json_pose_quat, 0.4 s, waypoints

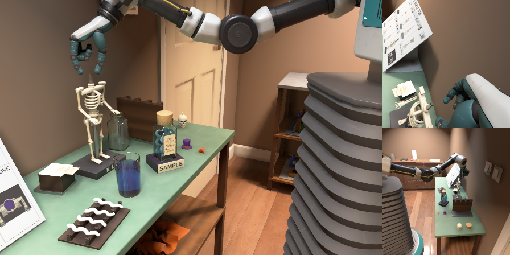R 710 -181 270, -1 10 -99, 94 33 3, 15, tips 15 26 124, 16 68 125, 7 43 74, -10 40 66, -22 39 59. Base. Camera 483 681 427, -5 -94 -34, -100 4 2
{"arm": {"position": [0.710, -0.181, 0.270], "rotation": [0.032, -0.576, -0.816, -0.040], "gripper": 0.015, "thumb": [0.015, 0.026, 0.124], "index": [0.016, 0.068, 0.125], "middle": [0.007, 0.043, 0.074], "ring": [-0.010, 0.040, 0.066], "little": [-0.022, 0.039, 0.059]}, "base": [0.000, 0.000, 0.000]}

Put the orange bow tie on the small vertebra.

{"arm": {"position": [0.663, -0.218, 0.279], "rotation": [0.030, -0.513, -0.857, -0.039], "gripper": 0.014, "thumb": [0.015, 0.027, 0.124], "index": [0.015, 0.066, 0.125], "middle": [0.006, 0.043, 0.074], "little": [-0.021, 0.040, 0.059]}}
